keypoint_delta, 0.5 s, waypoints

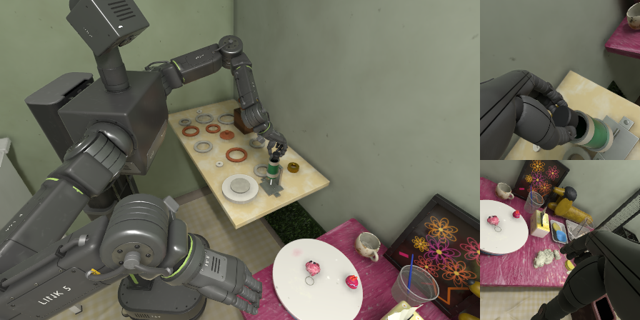R -18 427 170, 0 100 0, 100 0 -5, 81, tips 13 -10 103, 18 89 104, 3 90 105, -11 90 102, -24 88 86. L 153 602 742, 0 100 0, -98 0 -21, 23, tips 13 -22 104, 18 -58 106, 3 -58 105, -10 -52 102, -23 -54 92. Base. Camera 1574, 1 65 76, 100 -2 0

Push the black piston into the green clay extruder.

R500500500 L496511500513500502485500496t502485496i499511497m500506498 B500500500
